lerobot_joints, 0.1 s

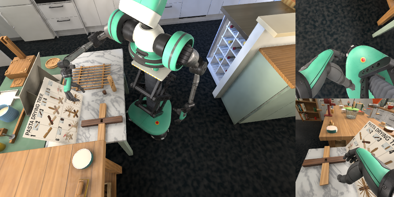R joints 18 57 -14 102 86 -61 5, 479 -248 955, -16 47 -87, 95 31 -1, 58, tips 15 10 124, 21 83 126, 4 83 125, -13 84 122, -27 86 109. L joints -44 12 9 71 73 -25 3, -1 282 520, -5 -69 -72, -48 -62 62, 96, tips 15 12 123, 21 -106 124, 4 -106 125, -13 -107 122, -28 -104 102. Torso joints 315. Base. Camera 577 451 1718, -40 -35 -85, -62 78 -3
{"right_j1.pos": 17.8, "right_j2.pos": 56.5, "right_j3.pos": -14.2, "right_j4.pos": 101.8, "right_j5.pos": 85.8, "right_j6.pos": -61.3, "right_j7.pos": 5.3, "right_grip.pos": 60, "right_thumb_x.pos": 14.9, "right_thumb_y.pos": 10.0, "right_thumb_z.pos": 124.0, "right_index_x.pos": 21.4, "right_index_y.pos": 82.7, "right_index_z.pos": 125.7, "right_middle_x.pos": 4.0, "right_middle_y.pos": 83.0, "right_middle_z.pos": 125.1, "right_ring_x.pos": -12.6, "right_ring_y.pos": 83.7, "right_ring_z.pos": 121.7, "right_little_x.pos": -27.1, "right_little_y.pos": 86.3, "right_little_z.pos": 109.0, "left_j1.pos": -44.2, "left_j2.pos": 11.7, "left_j3.pos": 8.8, "left_j4.pos": 70.9, "left_j5.pos": 72.7, "left_j6.pos": -24.8, "left_j7.pos": 2.7, "left_grip.pos": 100, "left_thumb_x.pos": 15.1, "left_thumb_y.pos": 12.0, "left_thumb_z.pos": 123.1, "left_index_x.pos": 21.1, "left_index_y.pos": -105.7, "left_index_z.pos": 124.2, "left_middle_x.pos": 4.0, "left_middle_y.pos": -106.2, "left_middle_z.pos": 125.3, "left_ring_x.pos": -12.5, "left_ring_y.pos": -106.9, "left_ring_z.pos": 121.6, "left_little_x.pos": -28.1, "left_little_y.pos": -104.4, "left_little_z.pos": 102.2, "t1.pos": 315.3, "forward.pos": 0.0, "left.pos": 0.0, "turn_left.pos": 0.0}

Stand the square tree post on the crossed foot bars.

{"right_j1.pos": 3.6, "right_j2.pos": 66.3, "right_j3.pos": -1.3, "right_j4.pos": 108.3, "right_j5.pos": 88.7, "right_j6.pos": -56.2, "right_j7.pos": 13.3, "right_grip.pos": 60, "right_thumb_x.pos": 14.8, "right_thumb_y.pos": 10.0, "right_thumb_z.pos": 124.0, "right_index_x.pos": 21.4, "right_index_y.pos": 82.9, "right_index_z.pos": 125.7, "right_middle_x.pos": 4.1, "right_middle_y.pos": 83.2, "right_middle_z.pos": 125.1, "right_ring_x.pos": -12.6, "right_ring_y.pos": 83.6, "right_ring_z.pos": 121.7, "right_little_x.pos": -27.1, "right_little_y.pos": 86.2, "right_little_z.pos": 109.1, "left_j1.pos": -44.1, "left_j2.pos": 11.8, "left_j3.pos": 8.8, "left_j4.pos": 70.9, "left_j5.pos": 72.7, "left_j6.pos": -24.8, "left_j7.pos": 2.7, "left_grip.pos": 100, "left_thumb_x.pos": 15.0, "left_thumb_y.pos": 12.0, "left_thumb_z.pos": 123.1, "left_index_x.pos": 21.1, "left_index_y.pos": -105.6, "left_index_z.pos": 124.2, "left_middle_x.pos": 4.0, "left_middle_y.pos": -106.2, "left_middle_z.pos": 125.3, "left_ring_x.pos": -12.6, "left_ring_y.pos": -106.9, "left_ring_z.pos": 121.5, "left_little_x.pos": -28.1, "left_little_y.pos": -104.4, "left_little_z.pos": 102.2, "t1.pos": 315.3, "forward.pos": 0.1, "left.pos": 0.0, "turn_left.pos": 0.0}
